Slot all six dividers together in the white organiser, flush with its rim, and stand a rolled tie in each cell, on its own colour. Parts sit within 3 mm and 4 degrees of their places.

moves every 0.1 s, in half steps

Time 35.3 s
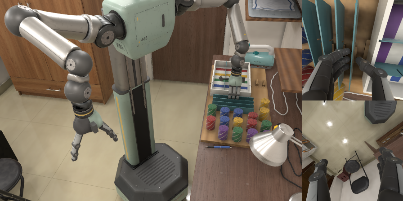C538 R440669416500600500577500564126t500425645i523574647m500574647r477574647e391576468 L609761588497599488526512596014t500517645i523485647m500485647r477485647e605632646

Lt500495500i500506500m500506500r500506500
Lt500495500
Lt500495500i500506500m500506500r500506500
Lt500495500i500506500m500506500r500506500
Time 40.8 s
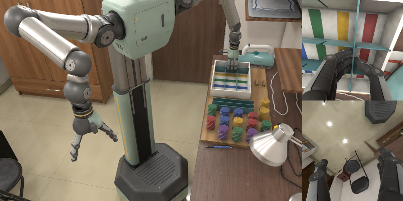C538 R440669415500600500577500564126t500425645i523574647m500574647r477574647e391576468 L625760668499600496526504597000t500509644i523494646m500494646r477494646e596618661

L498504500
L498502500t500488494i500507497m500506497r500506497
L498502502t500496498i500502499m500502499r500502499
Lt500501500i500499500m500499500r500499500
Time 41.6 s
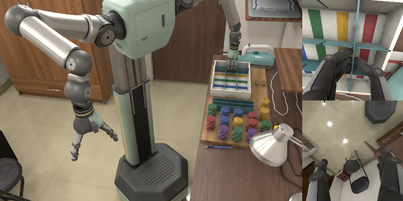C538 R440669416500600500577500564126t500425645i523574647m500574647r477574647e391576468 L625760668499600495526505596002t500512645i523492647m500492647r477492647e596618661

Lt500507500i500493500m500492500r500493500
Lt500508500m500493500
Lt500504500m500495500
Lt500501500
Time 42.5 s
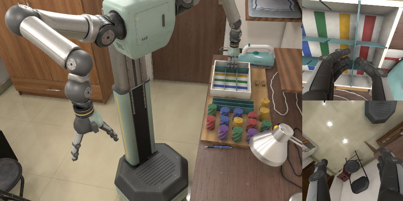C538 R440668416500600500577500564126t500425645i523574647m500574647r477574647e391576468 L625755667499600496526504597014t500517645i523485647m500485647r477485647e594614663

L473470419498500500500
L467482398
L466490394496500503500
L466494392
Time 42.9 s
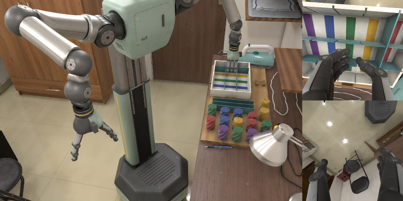C538 R440669416500600500577500564126t500425645i523574647m500574647r477574647e391576468 L618751645498600494526507596014t500517645i523485647m500485647r477485647e592609665

L467496396496500501500
L467496396
L464496394
L464496394496500503500
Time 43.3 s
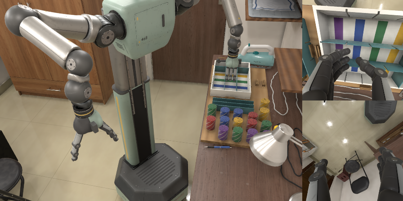C538 R440669416500600500577500564126t500425645i523574647m500574647r477574647e391576468 L610751621498600492526508596014t500517645i523485647m500485647r477485647e595613662

L466498394
L467498396
L466496394496500501500
L467496396
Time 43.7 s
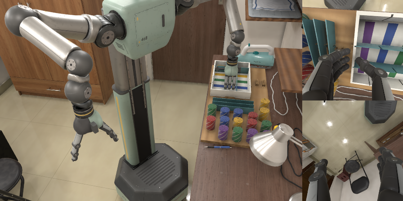C538 R440669415500600500577500564126t500425645i523574647m500574647r477574647e391576468 L603750598497599490526511596014t500517645i523485647m500485647r477485647e600621656

L468496402
L472496417498500500500
L483496446
L490498475498500500500e511508478
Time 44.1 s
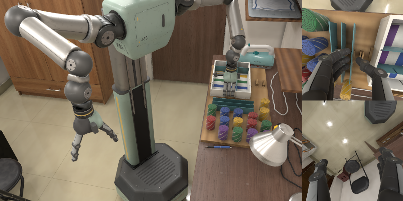C538 R440669415500600500577500564126t500425645i523574647m500574647r477574647e391576468 L599749582497599489526512596014t500517645i523485647m500485647r477485647e604629648

Le507496491
hold
L498500502
hold
hold
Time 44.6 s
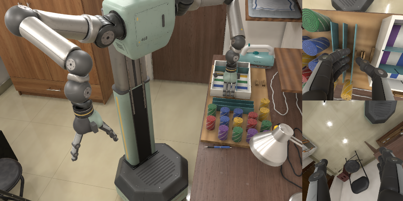C538 R440669416500600500577500564126t500425645i523574647m500574647r477574647e391576468 L598749582497599488526512596014t500517645i523485647m500485647r477485647e605628647

hold
hold
L499500504
hold
hold
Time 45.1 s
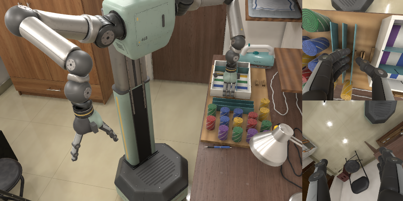C538 R440669416500600500577500564126t500425645i523574647m500574647r477574647e391576468 L598750582497599488526512596014t500517645i523485647m500485647r477485647e605628647

hold
L515506495
L529516491
L535528490
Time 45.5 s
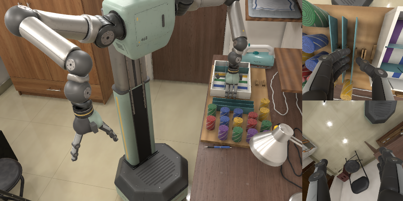C538 R440669416500600500577500564126t500425645i523574647m500574647r477574647e391576468 L603752581497599488526512596014t500517645i523485647m500485647r477485647e605629646

L533536493
L520536497
L506532501
L498520502
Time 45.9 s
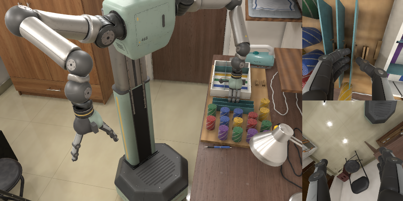C538 R440669415500600500577500564126t500425645i523574647m500574647r477574647e391576468 L606760580497599488526512596014t500517645i523485647m500485647r477485647e607634642

L496508501
hold
hold
L500498502t500499500i500502500m500502500r500502500
Lt500496500i500506500m500505500r500505500
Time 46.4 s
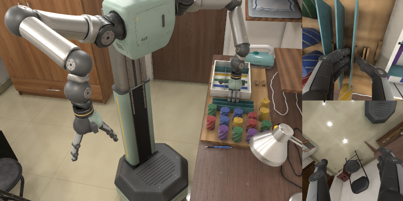C538 R440669416500600500577500564126t500425645i523574647m500574647r477574647e391576468 L606760580497599488526512596013t500516645i523486647m500486647r477486647e607635641

Lm500505500r500505500
Lt500496500i500506500m500505500r500506500
Lt500496500i500506500m500505500r500506500
Lt500496500i500505500m500505500r500506500
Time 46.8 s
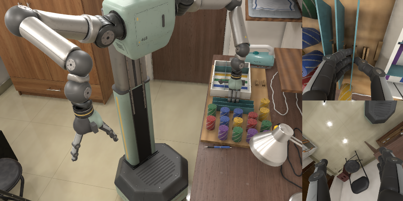C538 R440669416500600500577500564126t500425645i523574647m500574647r477574647e391576468 L606760580497599488526512596003t500512645i523493647m500492647r477492647e607634641

Lt500496501m500505500
Lt500496499i500503499m500502499r500503499
Lt500487493i500508496m500506496r500507496
Lt500478487i500513493m500511494r500512493
L498496502t500476486i500514493m500512494r500513493
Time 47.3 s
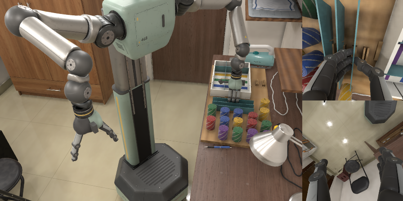C538 R440669416500600500577500564126t500425645i523574647m500574647r477574647e391576468 L606760580497599488526512596000t500510644i523495647m500494646r477494646e607635641

L498482502i500515493m500512494r500514493
L501464504r500514494
L504442522
L505430546m500512495
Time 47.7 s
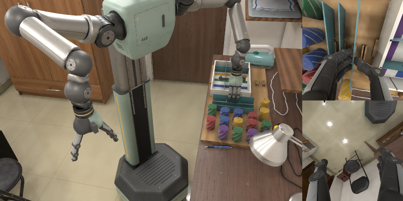C538 R440669415500600500577500564126t500425645i523574647m500574647r477574647e391576468 L607753582497599488526512596000t500509644i523495647m500495646r477495646e606630645

L511444569
L517466588
L516486599
L518494600
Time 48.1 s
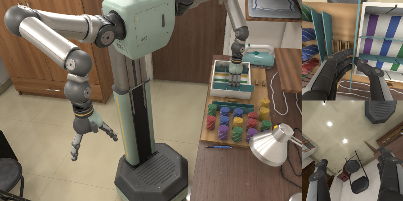C538 R440669416500600500577500564126t500425645i523574647m500574647r477574647e391576468 L610745599497599488526512596000t500509644i523495647m500495646r477495647e598619658

L518498600
L518500600
L517500601
L518498600
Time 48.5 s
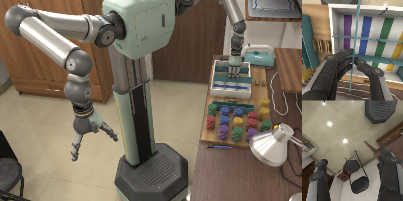C538 R440669416500600500577500564126t500425645i523574647m500574647r477574647e391576468 L614745621497599488526512596000t500509644i523495647m500495646r477495647e592610665

L518498598
L518498594
L512500575
L508500549
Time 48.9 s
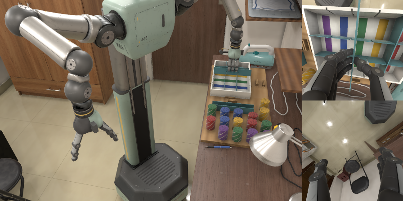C538 R440669416500600500577500564126t500425645i523574647m500574647r477574647e391576468 L618745640497599488526513596000t500509644i523495647m500495646r477495647e589606667

L502498526
hold
hold
hold
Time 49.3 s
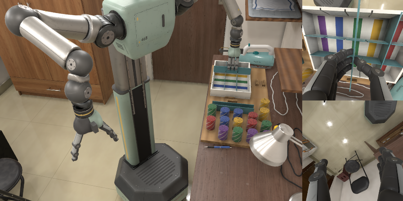C538 R440669416500600500577500564126t500425645i523574647m500574647r477574647e391576468 L619745643497599488526512596000t500509644i523495647m500495646r477495647e589605668

hold
L503500518
L508504535500498500500
L508510539
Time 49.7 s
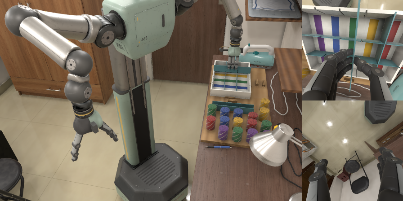C538 R440669416500600500577500564126t500425645i523574647m500574647r477574647e391576468 L620745648497599488525512596000t500509644i523495647m500495646r477495647e589605668

L507514531
L503516518
L501518506
hold
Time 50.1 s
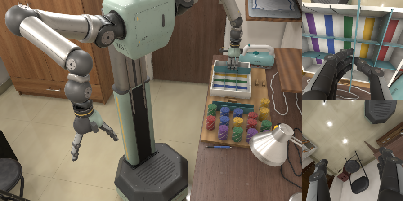C538 R440669416500600500577500564126t500425645i523574647m500574647r477574647e391576468 L621749651497599488525512596000t500509644i523495647m500495646r477495647e590608666

hold
L498498500
hold
hold
L498508500508500497500t500478487i500513493m500510495
